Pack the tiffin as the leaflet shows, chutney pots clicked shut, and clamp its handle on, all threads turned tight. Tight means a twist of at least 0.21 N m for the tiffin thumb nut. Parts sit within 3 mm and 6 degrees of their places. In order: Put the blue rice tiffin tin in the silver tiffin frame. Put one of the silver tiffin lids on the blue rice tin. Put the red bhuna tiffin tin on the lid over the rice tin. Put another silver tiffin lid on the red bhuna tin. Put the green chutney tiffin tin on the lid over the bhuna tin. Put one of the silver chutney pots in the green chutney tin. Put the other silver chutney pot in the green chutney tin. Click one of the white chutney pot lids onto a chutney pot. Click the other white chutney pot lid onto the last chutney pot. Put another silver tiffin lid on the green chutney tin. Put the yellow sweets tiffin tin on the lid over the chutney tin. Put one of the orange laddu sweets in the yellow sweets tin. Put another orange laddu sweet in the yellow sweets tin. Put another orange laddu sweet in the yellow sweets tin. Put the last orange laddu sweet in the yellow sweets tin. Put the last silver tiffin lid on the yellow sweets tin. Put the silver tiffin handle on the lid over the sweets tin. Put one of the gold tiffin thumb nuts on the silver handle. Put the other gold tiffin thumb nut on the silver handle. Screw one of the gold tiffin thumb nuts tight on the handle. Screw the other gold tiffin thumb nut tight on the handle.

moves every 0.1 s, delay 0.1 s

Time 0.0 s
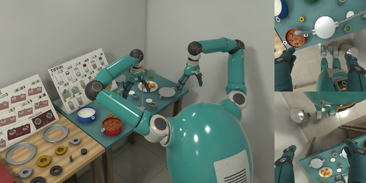C534 R578707566499600500410499457126t500425646i512574647m488574647e642665600 L504717561500600499590500543126t500575645i512426647m488426647e457672505

hold
B503501506
B511503521
B521505538
B527507549
B528507551
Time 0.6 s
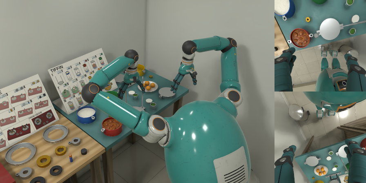C534 R568707569499600500413499450126t500425646i512574647m488574647e632665607 L495717559500600499587500550126t500575645i512426647m488426647e454672501

B522506542
B513504526
hold
hold
hold
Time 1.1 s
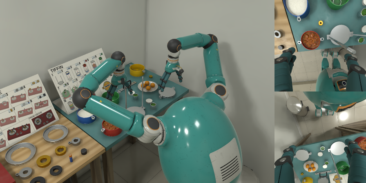C534 R553707573499600500419499441126t500425646i512574647m488574647e610665619 L482717555501600499581500559126t500575645i512426647m488426647e446673491

hold
hold
hold
hold
hold
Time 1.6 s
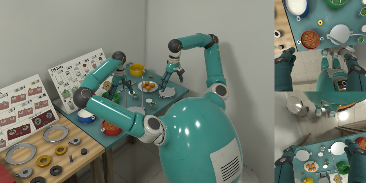C534 R554707573499600500419499441126t500425646i512574647m488574647e611665619 L482717555500600499581500559126t500575645i512426647m488426647e447672491

R500494499e491506506 L501494500e496507505
R501485498501500501500e483508510 L501484499501500501500e492510510
R501478499e484502508 L500477499e494504511
R500476499e487496503 L500475499e498499509
R500480500e489498501 L501480499e499501510
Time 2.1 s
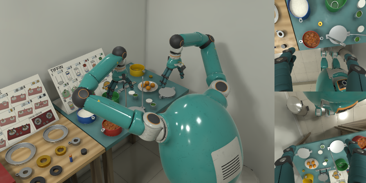C534 R554699573498600501419499441126t500425646i512574647m488574647e606666622 L483708555499600501581500559126t500575645i512426647m488426647e445675495

R500486501e490501501 L500487500e500505510
R498495502499500499500e492507502 L498497502499500499500e500510511
R498501502e494508502 L498503502e499511507
hold
R500499499500500500500 L501498500500500500500
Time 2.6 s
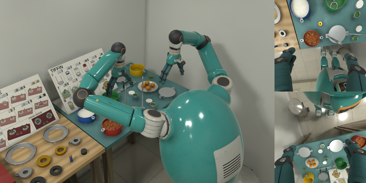C534 R554695574499600500419499441126t500425646i512574647m488574647e601668623 L482705555501600499581500559126t500575645i512426647m488426647e444678499

R501498499
hold
L504499507500492500500e503492503
L511498516500481500500e508481509
L516497522500475501500e513473514
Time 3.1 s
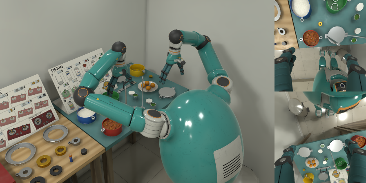C534 R554694573499600500419499441126t500425646i512574647m488574647e601668623 L484704557501600499575500566126t500575645i512426647m488426647e445677501

L518497525500472501500e515471515
L518496526501471500500e515478518
L517498525501470500500
L517497525501470500500
L517497525501471500500
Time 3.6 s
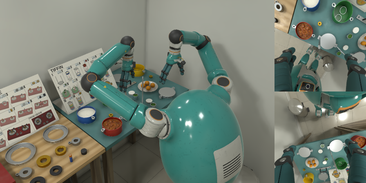C534 R554694573499600500419499441126t500425646i512574647m488574647e601668623 L494703571500600499529501596126t500575645i512426647m488426647e453665510

L517497525501472500500
L517497524501473500500
L512499516500480500500
L505499507500490500500
L501500502
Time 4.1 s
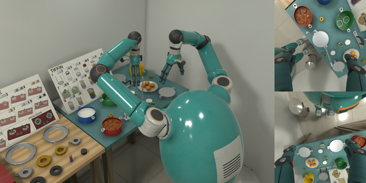C534 R554694574499600500419499441126t500425646i512574647m488574647e601668623 L502702582500600499484501599126t500575645i512426647m488426647e461661522

hold
L500500500
hold
hold
L491508493500493500500
L480517486500486500500
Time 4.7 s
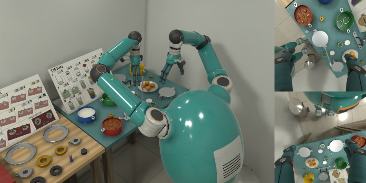C534 R554694573499600500419499441126t500425646i512574647m488574647e601668623 L501702582500600500482500598126t500575645i512426647m488426647e462661522

L470526479500480500500
L464531475501476500500e476510464
L459533476500473500500
L456532480500472500500
L452528490500473500500
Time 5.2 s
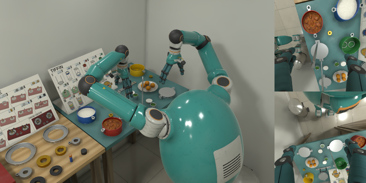C534 R554694573499600500419499441126t500425646i512574647m488574647e601668623 L483718571500600500441500581126t500575645i512426647m488426647e450667506

L448524499500473500500
R500500500 L446522504500473500500
L445522505500473500500
L446522506500474500500
L446521506501474501500
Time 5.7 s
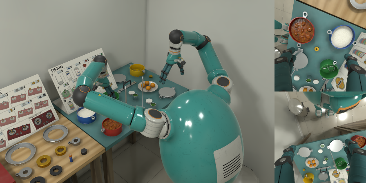C534 R554694573499600500419499441126t500425646i512574647m488574647e601668623 L454731571501600500409501541126t500575645i512426647m488426647e445674497

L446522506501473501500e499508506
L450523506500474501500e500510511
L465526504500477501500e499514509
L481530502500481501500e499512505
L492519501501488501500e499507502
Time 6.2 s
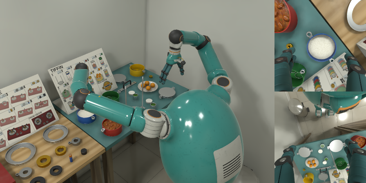C534 R554694573499600500419499441126t500425646i512574647m488574647e601668623 L429745574500600500400500494126t500575645i512426647m488426647e444681501

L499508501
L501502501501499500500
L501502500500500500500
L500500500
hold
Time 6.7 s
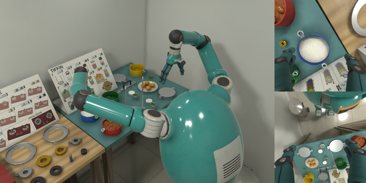C534 R554694573499600500419499441126t500425646i512574647m488574647e601668623 L428749575500600500401500487126t500575645i512426647m488426647e443684502

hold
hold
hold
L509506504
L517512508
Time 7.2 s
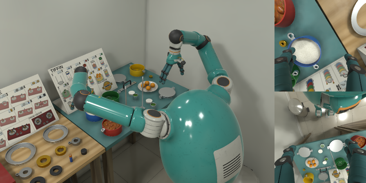C534 R554694573499600500419499441126t500425646i512574647m488574647e601668623 L429749575500600500401500487126t500575645i512426647m488426647e444683502

L515519507500501500500
L510522504
L505520502
L501516500
L501516500499500501500i500504502
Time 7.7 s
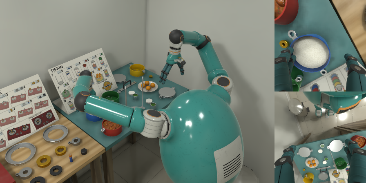C534 R554694573499600500419499441126t500425646i512574647m488574647e601668623 L434757577502600501401502488126t500575645i512418643m488426647e444687504

Li500509504
Li500515507
Li500518508
L498505499i500521509
L498497500i500523509
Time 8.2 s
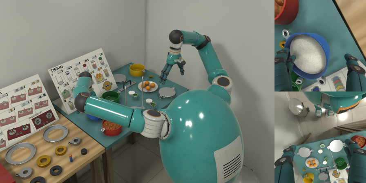C534 R554694573499600500419499441126t500425646i512574647m488574647e601668623 L435758578504600501401504489126t500575645i512415641m488425646e444688504

L499488500i500525509
L499483499i500521507
L499479499i500511504
L500482500i500493498
L500491500i500488496
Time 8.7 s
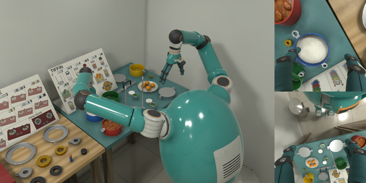C534 R554694573499600500419499441126t500425646i512574647m488574647e601668623 L435750577501600500401501488125t500575646i512439651m488426647e444685504

Li500488496
hold
L500500500
hold
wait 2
L509506502500496500500
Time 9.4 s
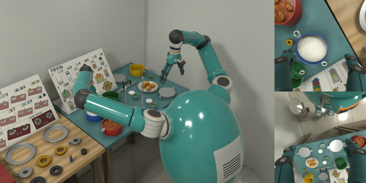C534 R554694573499600500419499441126t500425646i512574647m488574647e601668623 L435749577500600500401500488126t500575645i512426647m488426647e444684503

L518512504500493500500
L517519504500494500500
L511522503500496500500
L505520501
L502515500
